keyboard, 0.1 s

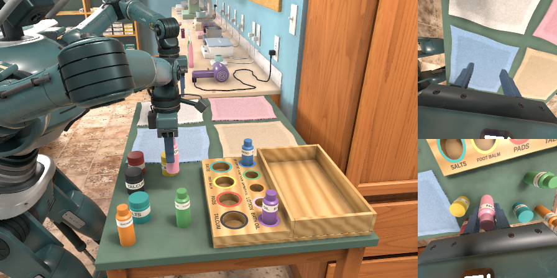R -105 410 734, -1 100 0, 10 0 -99, 30. L -130 368 1074, 0 100 0, 100 0 10, 58. Base. Camera 522, -1 45 89, 100 2 0

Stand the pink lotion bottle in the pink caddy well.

R> d19 s9 x5
